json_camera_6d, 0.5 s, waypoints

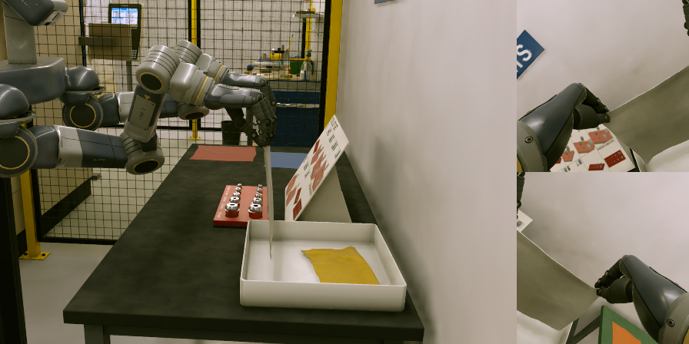R 9 -65 1045, 45 86 25, 89 -44 -10, 0, tips 13 40 125, 22 49 125, 4 52 126, -13 47 122, -27 49 109. L 20 -123 1251, 44 87 19, -89 40 22, 0, tips 15 -41 126, 20 -53 126, 3 -47 126, -13 -47 122, -28 -49 109. Base. Camera 554, 2 -96 -27
{"right": {"position": [0.009, -0.065, 1.045], "rotation": [-0.024, -0.272, 0.962, 0.895, -0.435, -0.100], "gripper": 0.000, "thumb": [0.013, 0.040, 0.125], "index": [0.022, 0.049, 0.125], "middle": [0.004, 0.052, 0.126], "ring": [-0.013, 0.047, 0.122], "little": [-0.027, 0.049, 0.109]}, "left": {"position": [0.020, -0.123, 1.251], "rotation": [-0.112, 0.267, -0.957, -0.889, 0.404, 0.217], "gripper": 0.000, "thumb": [0.015, -0.041, 0.126], "index": [0.020, -0.053, 0.126], "middle": [0.003, -0.047, 0.126], "ring": [-0.013, -0.047, 0.122], "little": [-0.028, -0.049, 0.109]}, "base": [0.000, 0.000, 0.000]}

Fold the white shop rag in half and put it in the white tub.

{"right": {"position": [0.017, -0.062, 1.046], "rotation": [-0.025, -0.272, 0.962, 0.893, -0.438, -0.101], "gripper": 0.000, "thumb": [0.016, 0.057, 0.119], "index": [0.020, 0.040, 0.122], "middle": [0.005, 0.046, 0.123], "ring": [-0.013, 0.047, 0.122], "little": [-0.027, 0.049, 0.109]}, "left": {"position": [0.028, -0.119, 1.252], "rotation": [-0.112, 0.268, -0.957, -0.888, 0.405, 0.217], "gripper": 0.000, "thumb": [0.017, -0.061, 0.119], "index": [0.020, -0.039, 0.121], "middle": [0.004, -0.042, 0.124], "ring": [-0.013, -0.046, 0.122], "little": [-0.028, -0.049, 0.109]}, "base": [0.000, 0.000, 0.000]}
